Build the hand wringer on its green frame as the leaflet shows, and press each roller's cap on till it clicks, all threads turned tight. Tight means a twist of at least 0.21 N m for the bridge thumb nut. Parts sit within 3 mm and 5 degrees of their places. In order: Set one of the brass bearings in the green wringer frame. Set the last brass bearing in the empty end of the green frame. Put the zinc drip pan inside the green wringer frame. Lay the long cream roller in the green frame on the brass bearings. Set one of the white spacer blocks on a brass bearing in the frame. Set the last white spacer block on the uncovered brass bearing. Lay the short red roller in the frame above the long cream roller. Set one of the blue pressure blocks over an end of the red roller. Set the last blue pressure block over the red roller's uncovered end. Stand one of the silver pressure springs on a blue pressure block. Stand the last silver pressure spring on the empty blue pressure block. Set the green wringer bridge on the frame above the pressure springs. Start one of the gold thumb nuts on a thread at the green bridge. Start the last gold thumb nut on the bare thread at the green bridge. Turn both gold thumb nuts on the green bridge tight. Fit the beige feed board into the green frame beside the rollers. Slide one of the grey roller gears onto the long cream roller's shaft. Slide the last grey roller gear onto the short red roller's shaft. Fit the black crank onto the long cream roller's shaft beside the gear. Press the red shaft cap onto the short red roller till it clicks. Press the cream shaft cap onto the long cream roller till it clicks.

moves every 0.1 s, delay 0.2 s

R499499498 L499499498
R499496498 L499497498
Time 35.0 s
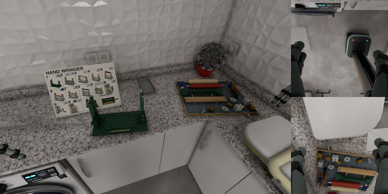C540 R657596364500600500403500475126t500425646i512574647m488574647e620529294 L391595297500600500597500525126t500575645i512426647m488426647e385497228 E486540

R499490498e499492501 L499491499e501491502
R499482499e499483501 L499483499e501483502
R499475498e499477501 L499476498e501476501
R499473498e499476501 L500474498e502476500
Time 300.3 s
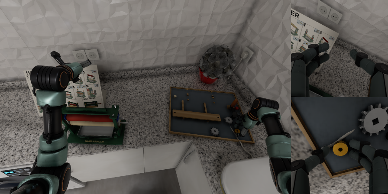C548 R635682347500600500542500591037t500472646i512527647m488526647e605609274 L429593379493549587587460529039t500529645i512473646m488473646e425623275 E500549

hold
Rt500509500i500491500m500490500
Rt500504499i500498499m500497499
Rt500512496i500491497m500490497
Rt500506500i500495500m500494500
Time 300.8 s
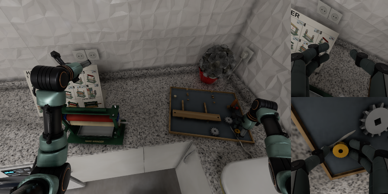C548 R635682347500600500542500591030t500476646i512524647m488523647e605609274 L429593379493549587587460529039t500529645i512473646m488473646e425623275 E500549

Rt500501501i500497501m500496501
Rt500502500i500500501m500498500
Rt500513494i500493497m500491496
Rt500523489i500485494m500484493
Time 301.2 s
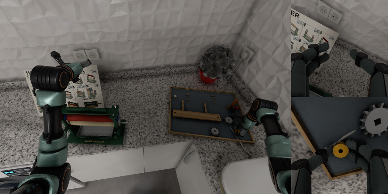C548 R635681347500600500542500591023t500479646i512520647m488519647e605609274 L429593379493549587587460529039t500529645i512473646m488473646e426623275 E500549

R499494499t500524488i500483493m500481492
R499484499t500524489i500482493m500479492
R497473501500497500500t500521491i500484494m500481493
R491465504500492501500t500516494i500488496m500485494
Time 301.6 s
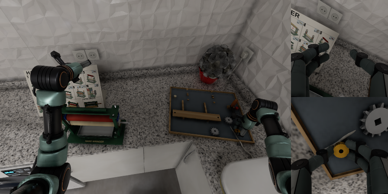C548 R635679347500600500542500591019t500482644i512518646m488519646e605608273 L429593379493549587587460529039t500529645i512473646m488473646e425623275 E500549

R477468512500480502500t500518492i500486495m500482493
R458481523500466503500t500521490i500485494m500481492
R447492529500458504500t500524489i500483494m500479492
R446494530501457504500
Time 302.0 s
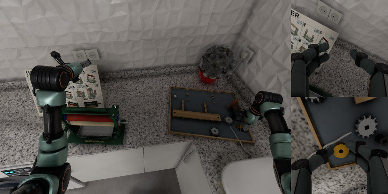C548 R626669353498600500516500599020t500482644i512518646m488519646e603608277 L428593380493549587587460529039t500529645i512473646m488473646e425623275 E500549

R447492528501457504500i500483493
R448489526502457503500m500478491
R445485526503456503500
R446483524503457503500
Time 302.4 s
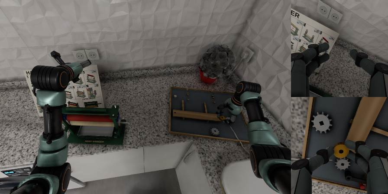C548 R607667363493600498463499593019t500483644i512518646m488519647e590608287 L429593379493549587587460529039t500529645i512473646m488473646e426622275 E500549

R449481521503460502500
R449479521503460502500
R449477518503459502500
R445473518504456502500
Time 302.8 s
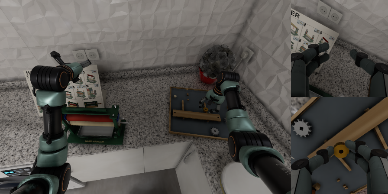C548 R582659375491600497413493549019t500482644i512518645m488519646e577605297 L429593379493549587587460529039t500529645i512473646m488473646e426623275 E500549

R445471516504456501500
R449471514504459500500
R451470511503460500500
R451468509503459500500
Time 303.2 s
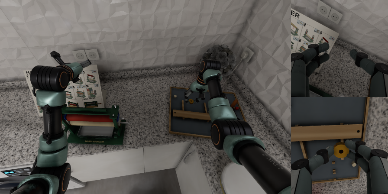C548 R563649381491600496401491496019t500482644i512518645m488519646e563598304 L429593379493549587587460529039t500529645i512473646m488473646e426623275 E500549

R450465508504458499500
R449463505504457498500
R448461503504456498500
R451462501503458498500
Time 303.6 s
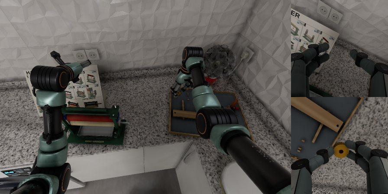C548 R539634386495600497424494435019t500482644i512518645m488519646e550590309 L429593379493549587587460529039t500529645i512473646m488473646e426623274 E500549

R459467499503465498500
R474477498502476498500
R486487498501486499500
R496494499
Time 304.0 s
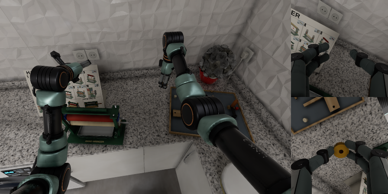C548 R524622387499600499461499408019t500482644i512518645m488519646e539581311 L429593379493549587587460529039t500529645i512473646m488473646e426623275 E500549

hold
R502499498500500500500
hold
hold
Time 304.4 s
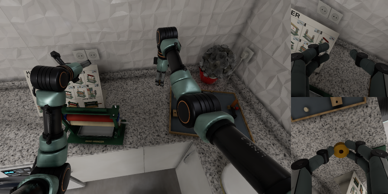C548 R521620387500600499469499405019t500482644i512518645m488519646e538580311 L429593379493549587587460529039t500529645i512473646m488473646e426623275 E500549

hold
hold
R502499498
hold
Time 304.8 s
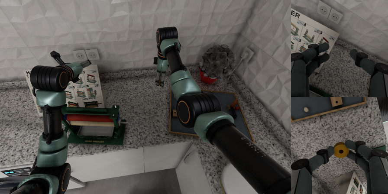C548 R521620387500600499469499405019t500482644i512518645m488519646e538580311 L429593379493549587587460529039t500529645i512473646m488473646e426623275 E500549

hold
hold
B500501500
B497506500
B491516500
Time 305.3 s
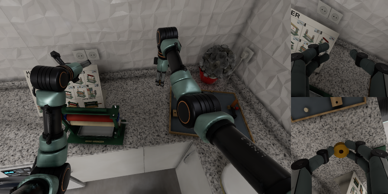C548 R521620387500600499469499405019t500482644i512518645m488519646e538580311 L429593379493549587587460529039t500529645i512473646m488473646e426623275 E500549

B485528500
B479540500
B475548500
B471555501
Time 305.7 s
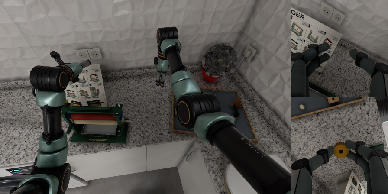C549 R521620386499600499469499405019t500482644i512518645m488519646e536580310 L428593378493549587587461530039t500529645i512473646m488473646e423623273 E500549

B469558501
B468560500
B470557500
B472553500
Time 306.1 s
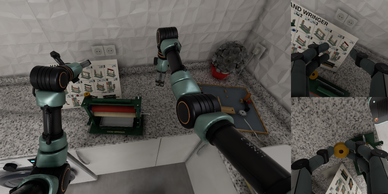C548 R522620387500600499469499405019t500482644i512518645m488519646e542580313 L429593379493549587587460529039t500529645i512473646m488473646e429623276 E500549

B476544500
B481536500
B487525501
B493514500
